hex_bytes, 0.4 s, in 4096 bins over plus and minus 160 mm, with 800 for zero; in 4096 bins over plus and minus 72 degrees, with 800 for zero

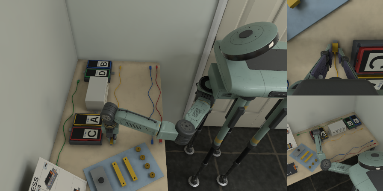R -114 1114 638, 0 100 0, -100 0 2, 15. Base. Camera 1983, 4 76 65, 100 -5 0

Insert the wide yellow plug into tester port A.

7BB7E95BD8007FF854FF4800800800
